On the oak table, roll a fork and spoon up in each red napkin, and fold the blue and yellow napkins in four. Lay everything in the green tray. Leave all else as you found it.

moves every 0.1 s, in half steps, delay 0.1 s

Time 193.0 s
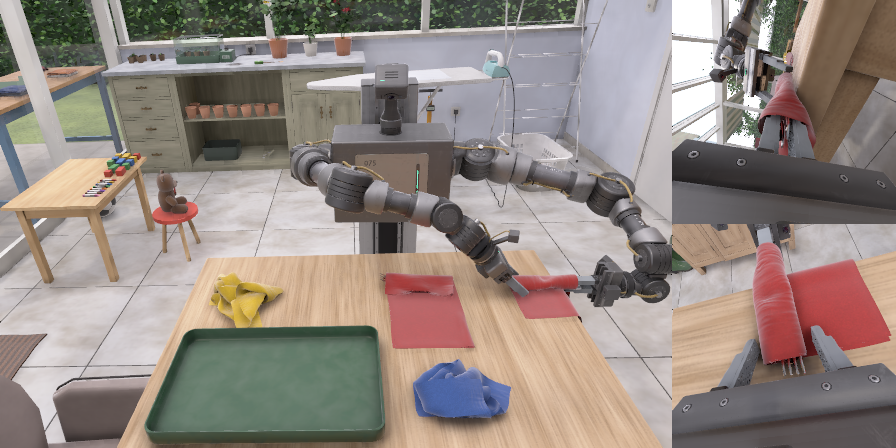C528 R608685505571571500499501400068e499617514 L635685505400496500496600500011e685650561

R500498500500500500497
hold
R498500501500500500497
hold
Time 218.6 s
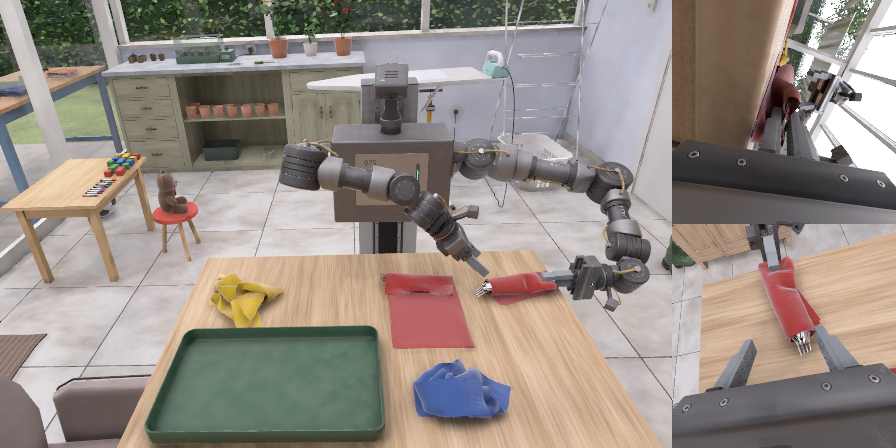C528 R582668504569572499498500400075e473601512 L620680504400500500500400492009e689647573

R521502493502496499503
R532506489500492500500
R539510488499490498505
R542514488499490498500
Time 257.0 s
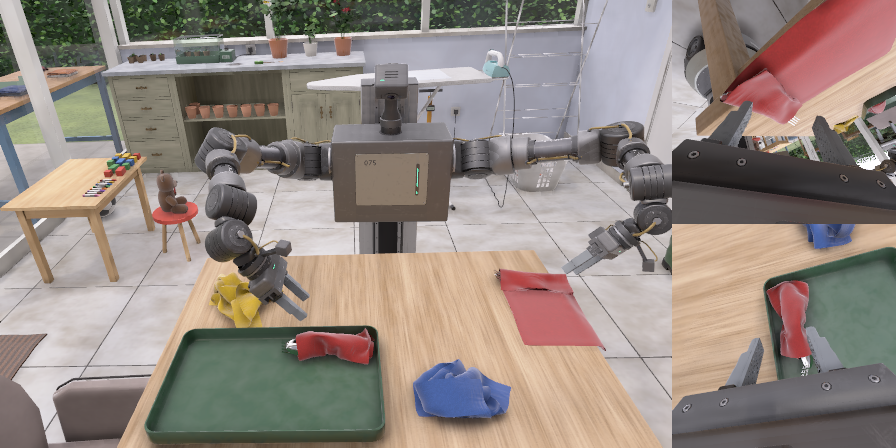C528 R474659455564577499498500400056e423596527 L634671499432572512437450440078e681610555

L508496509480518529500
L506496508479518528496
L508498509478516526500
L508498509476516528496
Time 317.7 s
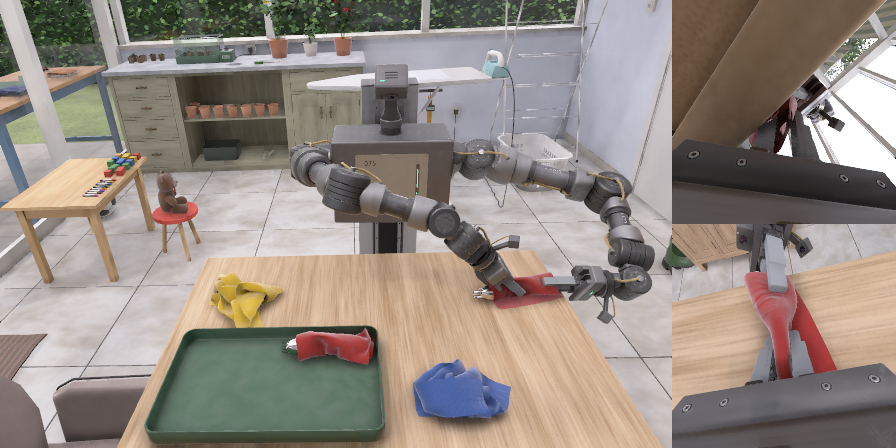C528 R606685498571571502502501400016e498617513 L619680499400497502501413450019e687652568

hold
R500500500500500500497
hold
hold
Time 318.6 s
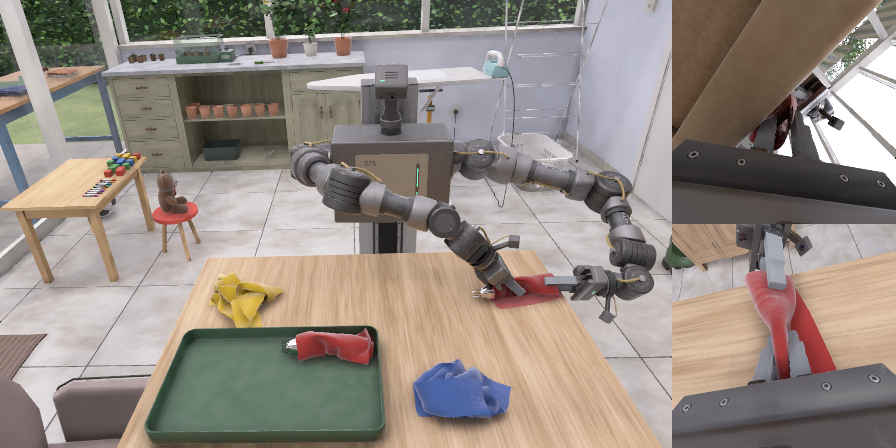C528 R606685498571571502502501400013e498617513 L620680499400498502501413450019e687652568

L533500499
L534500498
L536500499
L534498498
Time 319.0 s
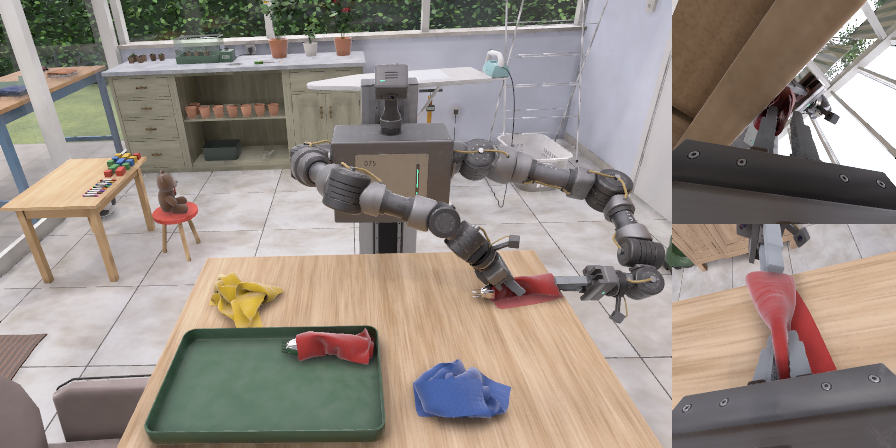C528 R606685498571571502502501400013e498617513 L628680499400498502501413450019e687650567

L534500500
L533500499
L530500499
L526500500
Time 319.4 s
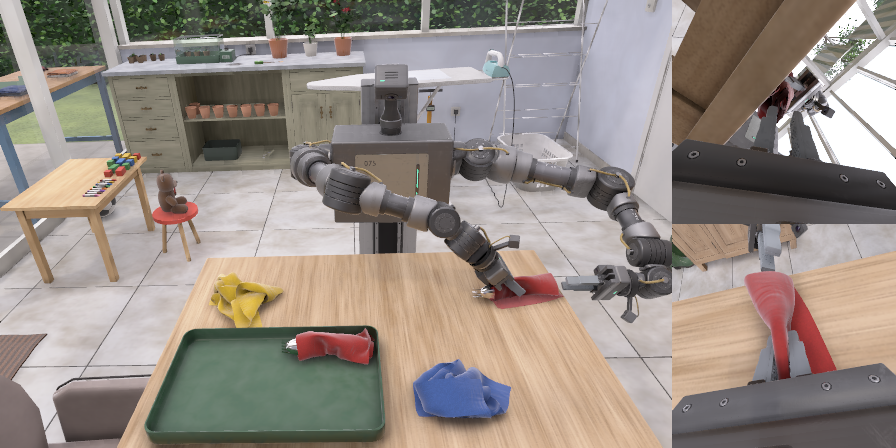C528 R606685498571571502502501400013e498617513 L634680498400498501501413450019e687648567

L518500500
L513500500
L507498499
hold
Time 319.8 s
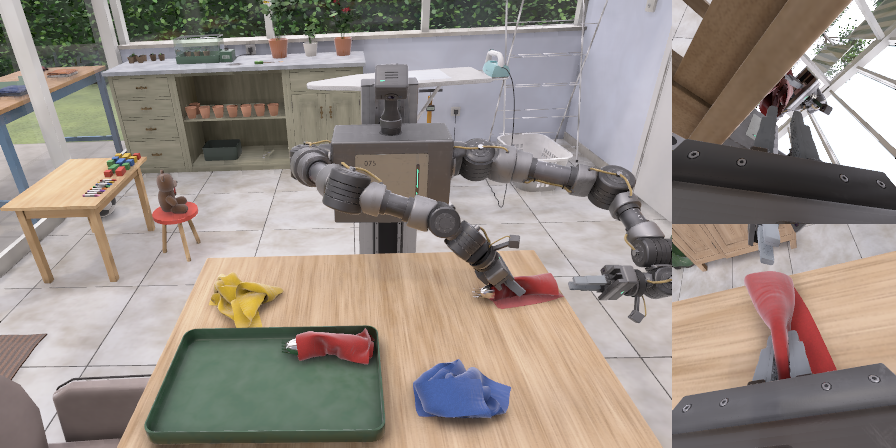C528 R606685498571571502502501400013e498617513 L638680498400498502501413450019e687646566

hold
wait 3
R496482501
R490460500500500503500
R482440500
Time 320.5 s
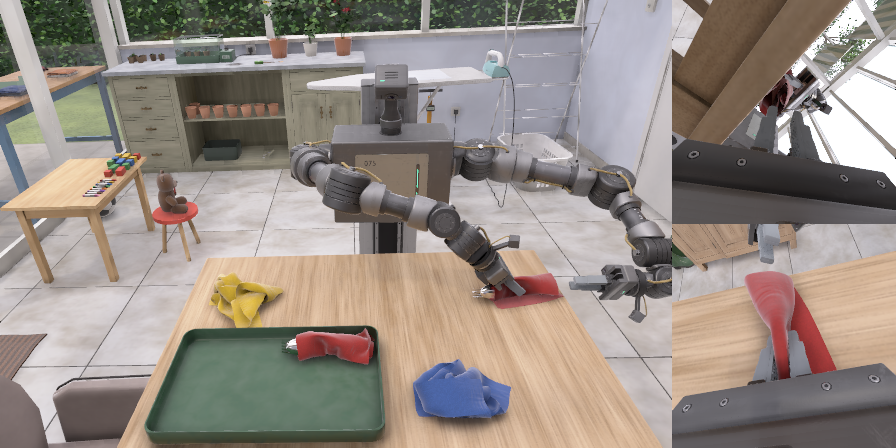C528 R606684499570571502502501400013e498617513 L638680498400498502501413450019e687646566

R474432500499500506497e481442508
R462434498e470440507
R451436494
R437446490501500502500
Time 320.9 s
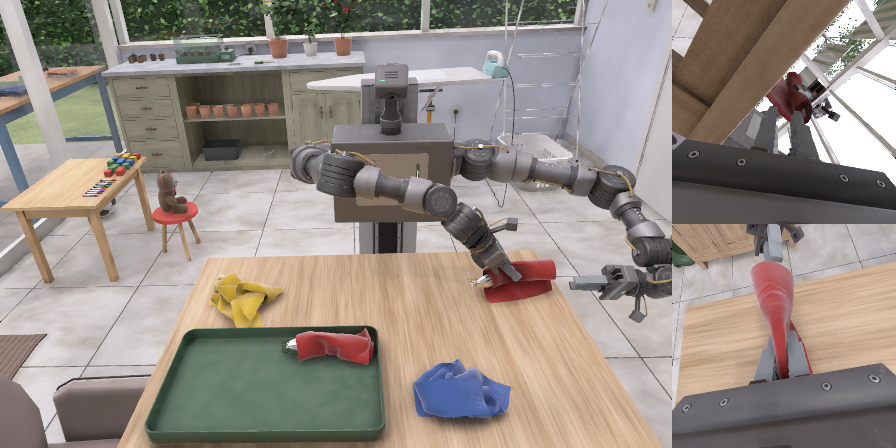C528 R601672498568573502502500400011e494607514 L638680498400498502501413450019e687646566

R425448484
R415456482500500503500
R408462480500500503496
R408472477500500503508e421474505
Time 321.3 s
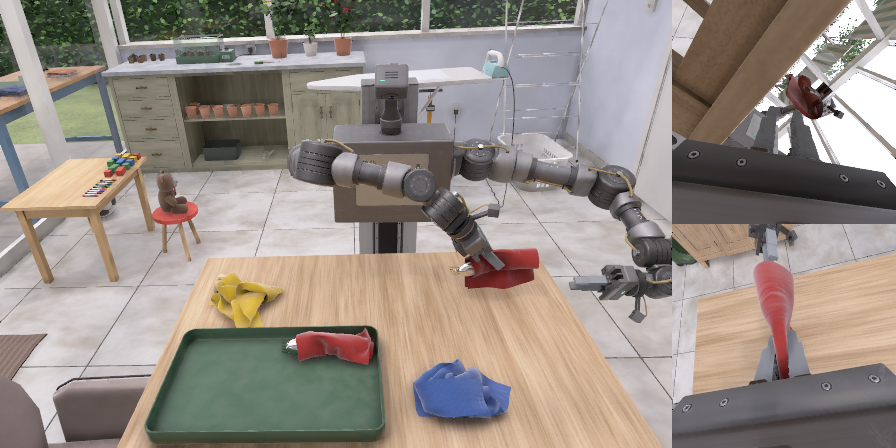C528 R587662495568574502502500400011e480599514 L638680498400498502501413450019e687646566

R410480476e423478507
R414488478498500501500e428484507
R414492478e428490507
R416496476497500503500
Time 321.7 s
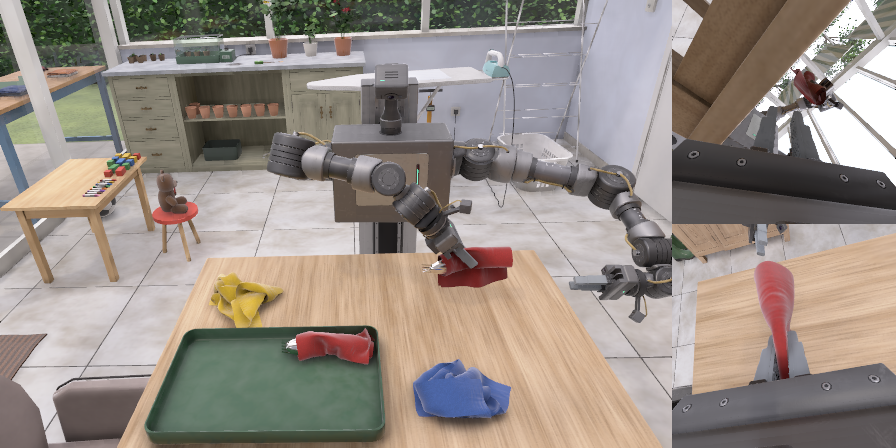C528 R570657491567574501502500400011e465595515 L638680498400498502501413450019e687646566

R416496474496500501500
R417496472496502501500
R415496469496502501500
R415496469
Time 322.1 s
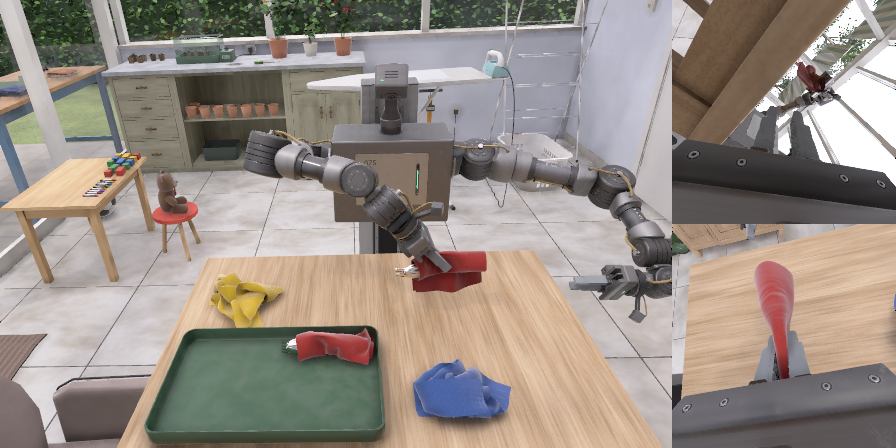C528 R553656485567575499501497400011e451594517 L638680498400498502501413450019e687646565

R413496471497500503500e444494520
R414496468497500503500e448492522
R414496468496502501500e451494522 L500500500
R412498466496502501500
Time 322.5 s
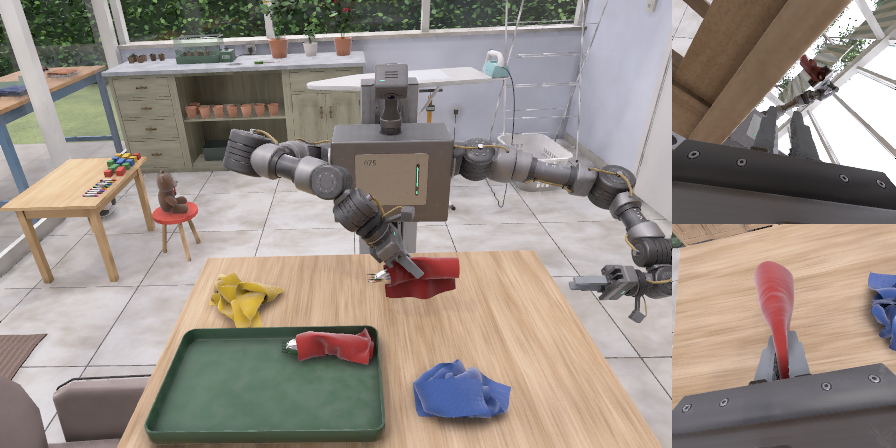C528 R537656479566575497501495400011e439594520 L638680498400498502501413450019e687646566

R414498468
R415496466497500503500
R415498466497502503500
R414498465496502501500
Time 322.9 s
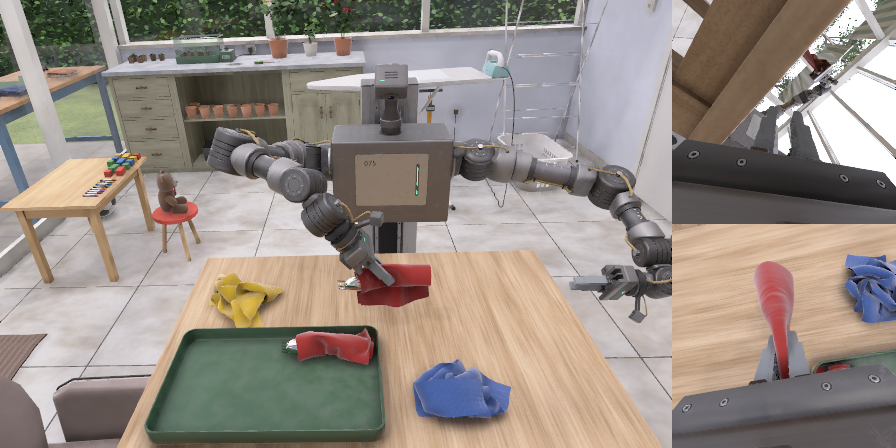C528 R520655472565575495500493400011e430594524 L638680498400498502501413450019e687646566

R412498466496502501500
R414498468496500501500e474494519
R415498466497500503500
R415498466497502503500
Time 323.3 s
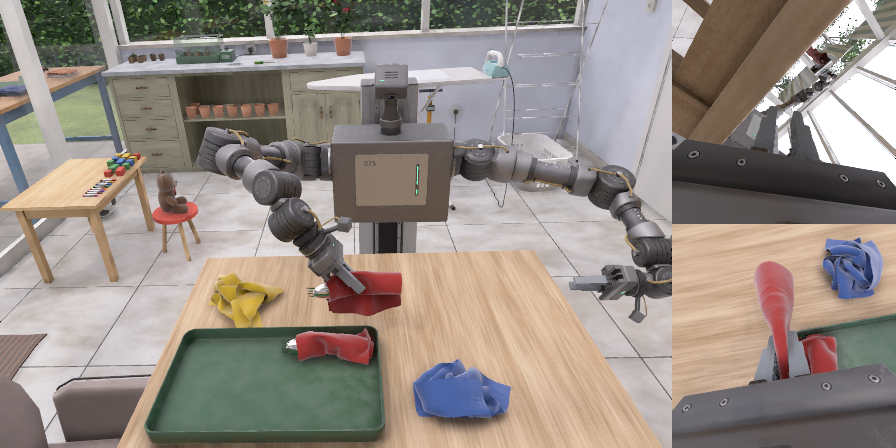C528 R503655465565576492499490401011e423595528 L638680498400498502501413450019e687646565

R415498466496502501500
R415500469496502501500
R413500471
R416502471497500503500
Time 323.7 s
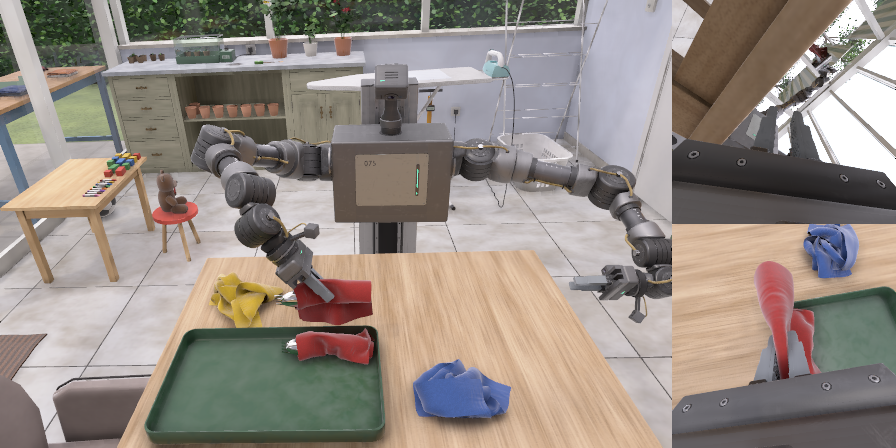C528 R486655458564576489499487401011e419595530 L638680498400498502501413450019e687646566

R416504471498500501500
R415510469
R413512471
R416516471
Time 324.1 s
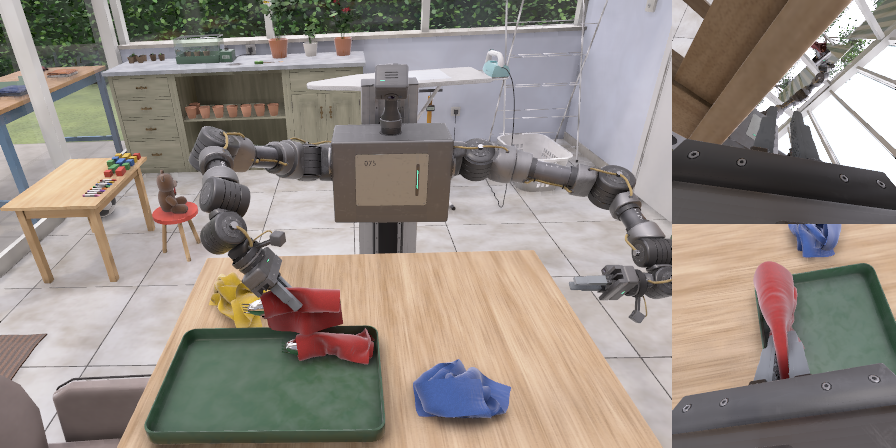C528 R469656452564576489498487401011e418597530 L638680498400498502501413450019e687646566

R416518471
R417522472
R417522472
R426520476
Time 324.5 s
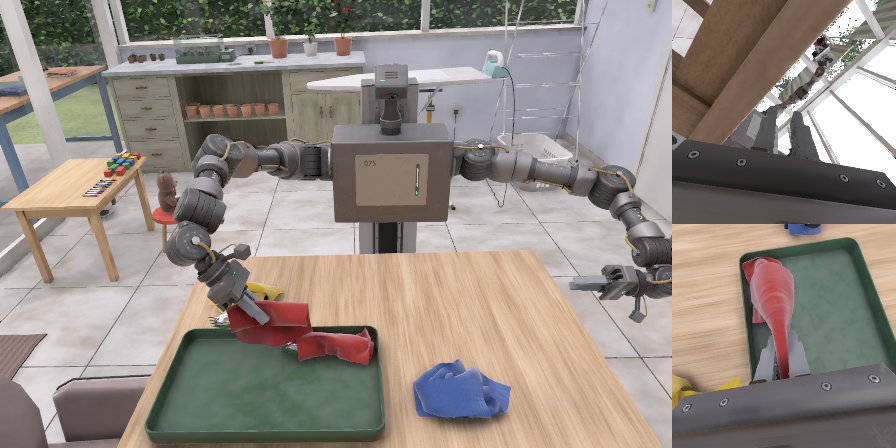C528 R453659446564576489499487401011e420601526 L638680498400498502501413450019e687646566

R435518478
R450514484
R465510490
R482506494
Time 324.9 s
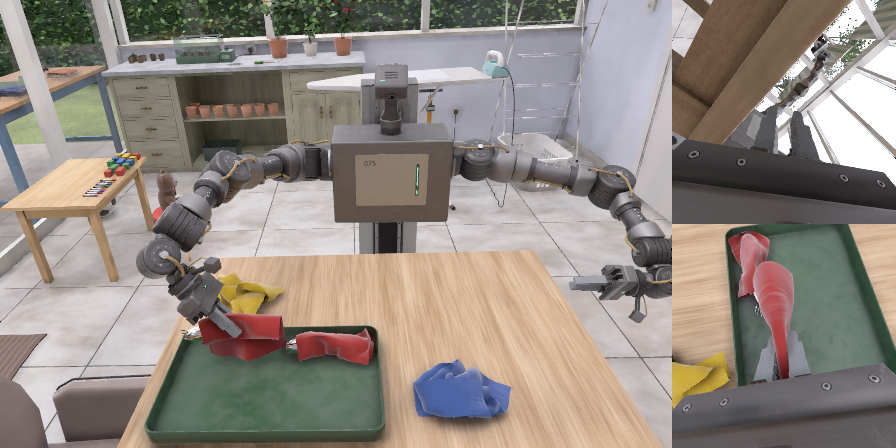C528 R440663442564576489499487401011e425610521 L638680498400498502501413450019e687646566

hold
hold
hold
hold
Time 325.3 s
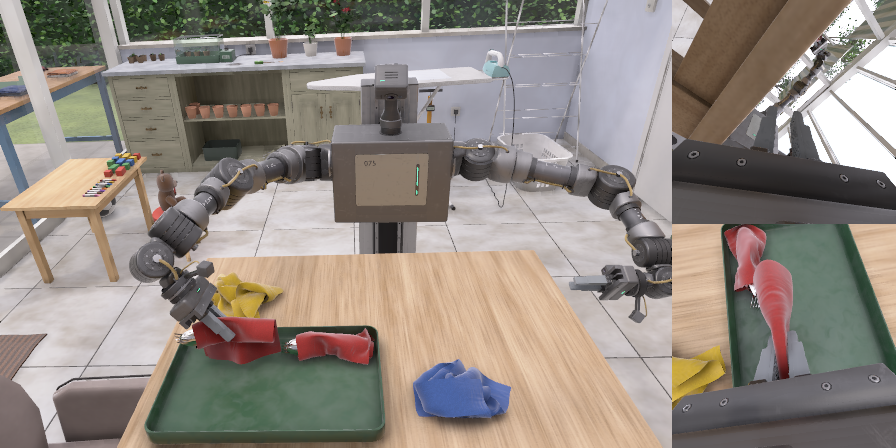C528 R437664441564576489499487401011e426613519 L638680498400498502501413450019e687646566

hold
hold
hold
hold
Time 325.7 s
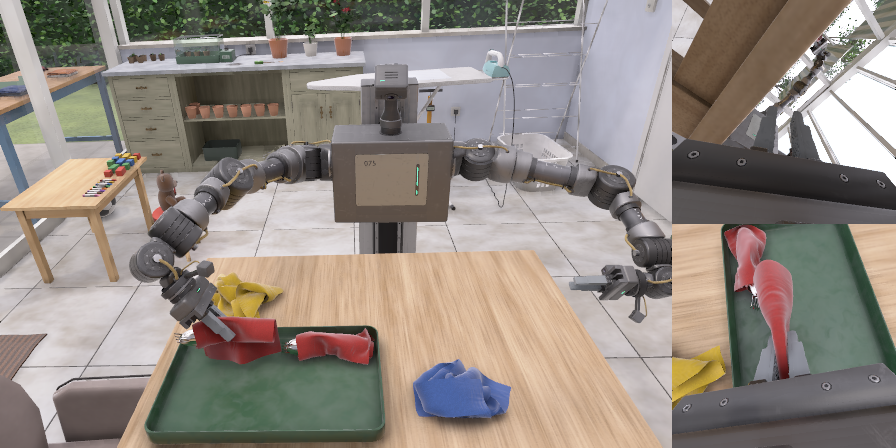C528 R437664441564576489498487401011e426613519 L638680498400498502501413450019e687646566

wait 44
R499504498
R499510498
R500520497
R499522496
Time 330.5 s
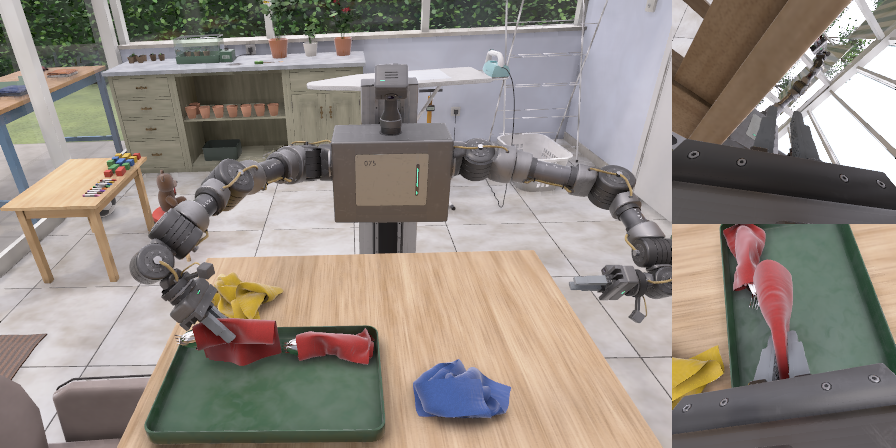C528 R437665441564576489499487401011e426614519 L638680498400498502501413450019e687646566

R499526498
R499526498
R500526503
R499522506
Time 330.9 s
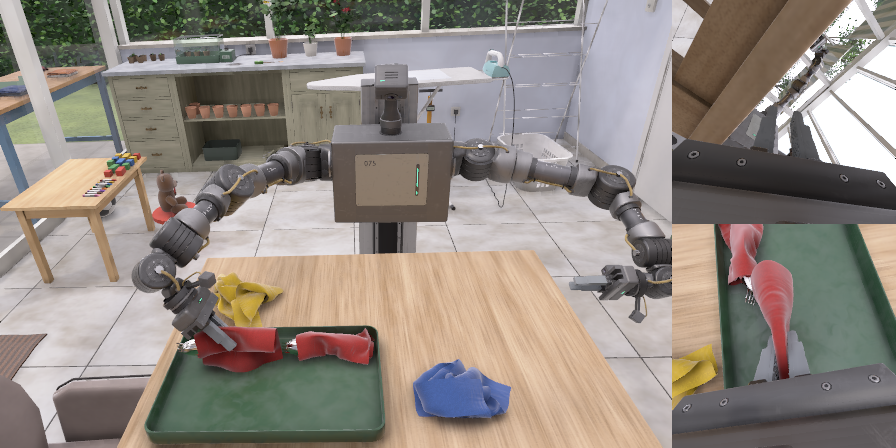C528 R437670440564576489498487401011e426617518 L638680498400498502501413450019e687646566

R499518511
R501516514
R501512514
R502508512
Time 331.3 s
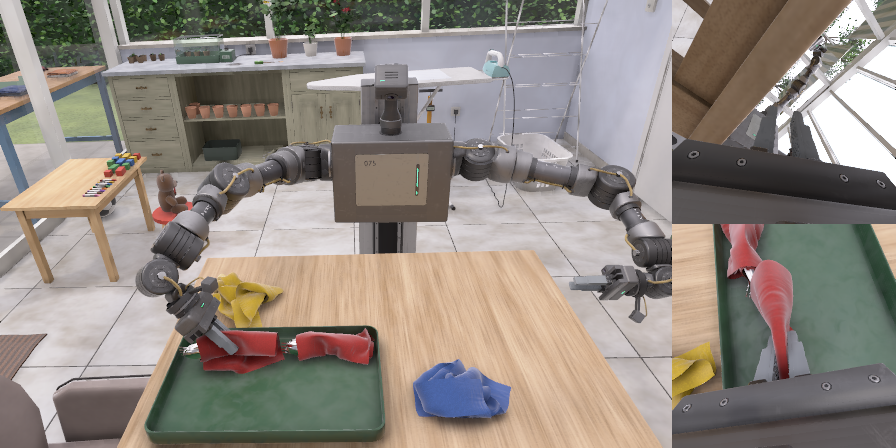C528 R438674442564576489498487401011e423617520 L638680498400498502501413450019e687646566

hold
R500500503
hold
hold
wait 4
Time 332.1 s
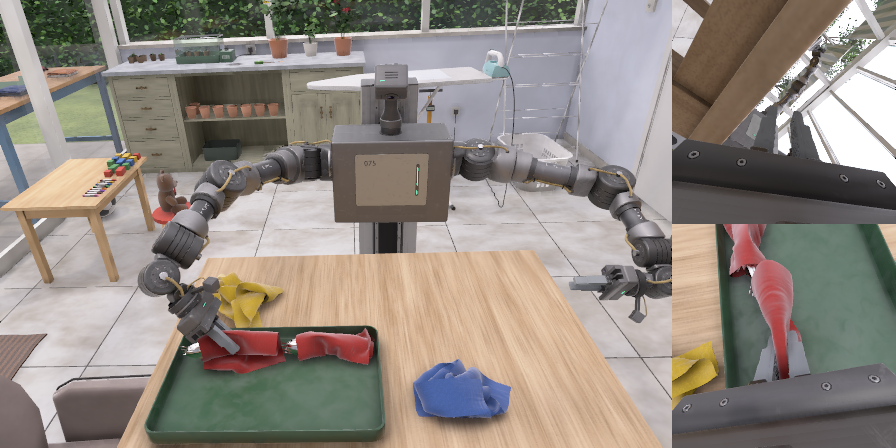C528 R438675443564576489498487401011e421615521 L638680498400498502501413450019e687646566

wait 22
R499500506
R500502510
R501504517
R504506520
R502508522
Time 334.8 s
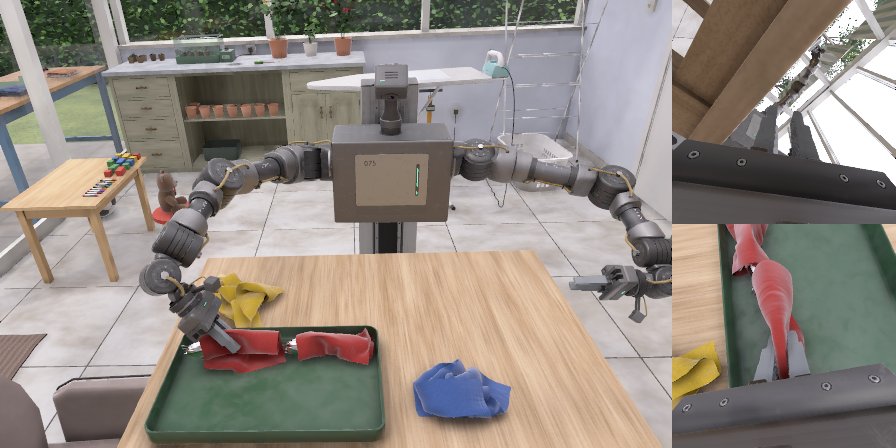C528 R438676445564576489498487401011e419614523 L638680498400498502501413450019e687646566

R502510522
R501514523
R502514522
R501516520
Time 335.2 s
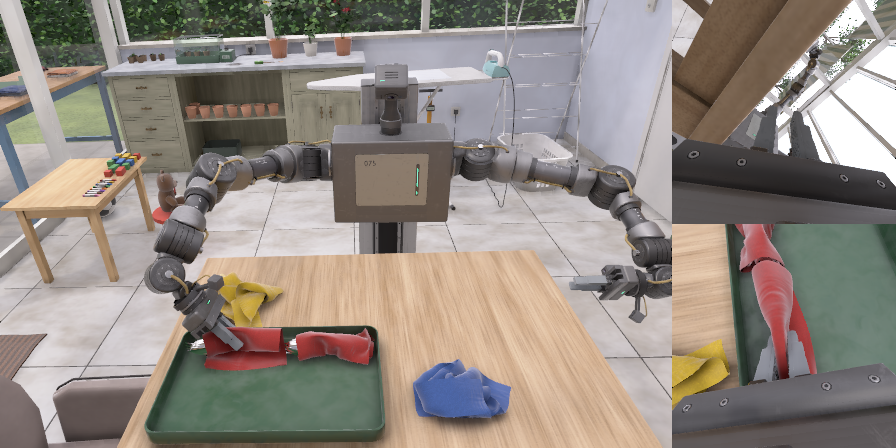C528 R438678449564576489498487401011e414612527 L638680498400498502501413450019e687646565

R501516517
R500518513
R500516510
R499514506
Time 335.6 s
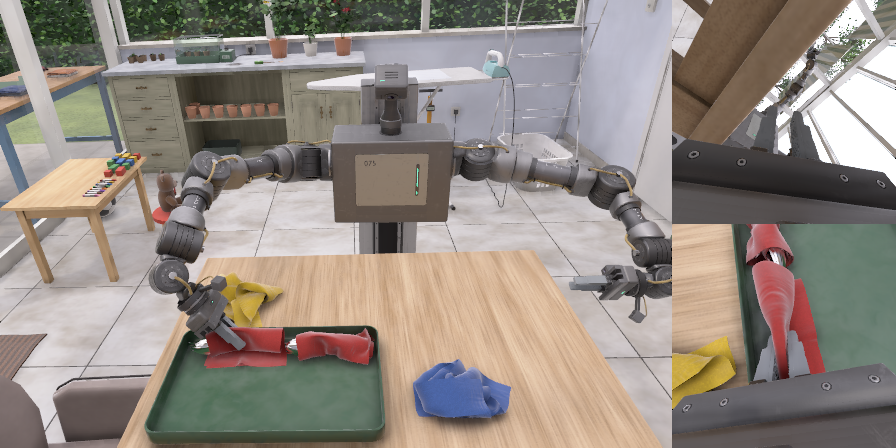C528 R439681453564576489498487401011e410612529 L638680498400498502501413450019e687646565

R500510503
R500506503
hold
hold
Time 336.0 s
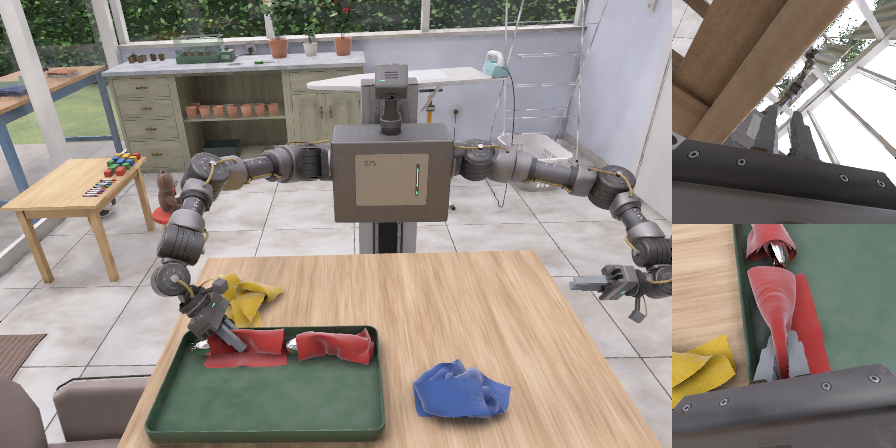C528 R439683453564576489499486401011e409613530 L638680498400498502501413450019e687646566

hold
hold
R500502500506500501500
R499502498510500500500
R499502498514500499500
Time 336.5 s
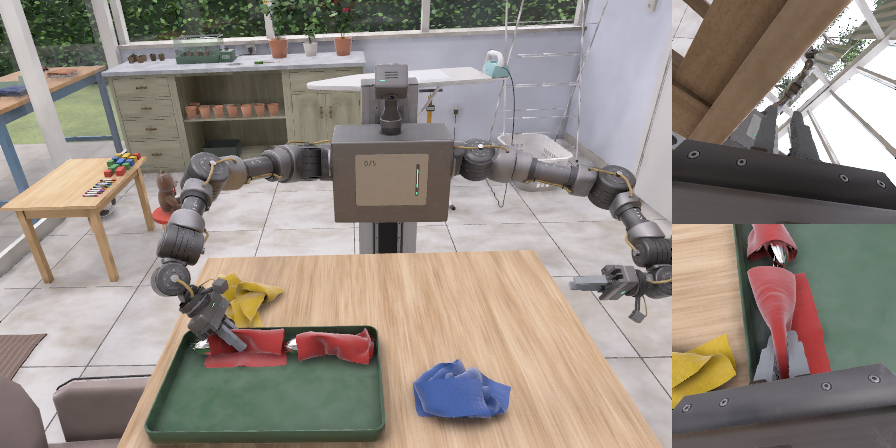C528 R438683454564576489498487401011e410613530 L638680498400498502501413450019e687646565

R500500500519500498500e543516464
R500500500523500499500
R500500497523500499500
R500500497522500498500
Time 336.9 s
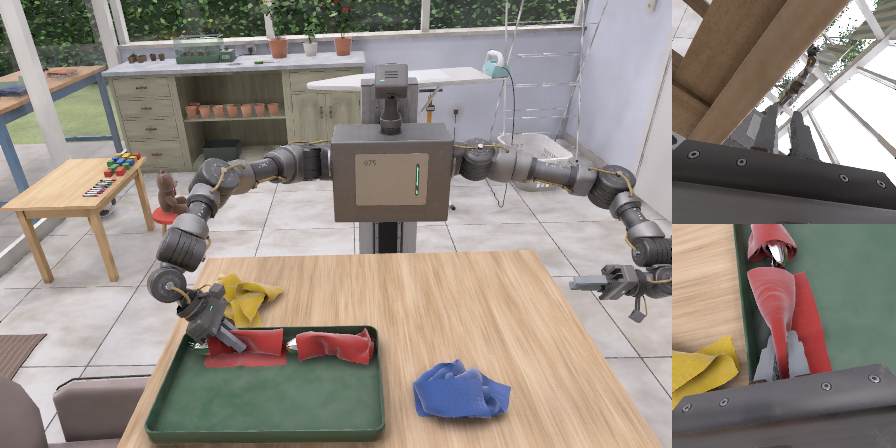C528 R438683453564576498498499400011e417616523 L638680498400498502501413450019e687646565

R502498499517500499500
R503498500514500499500e521520485
R503498500510500500500
hold
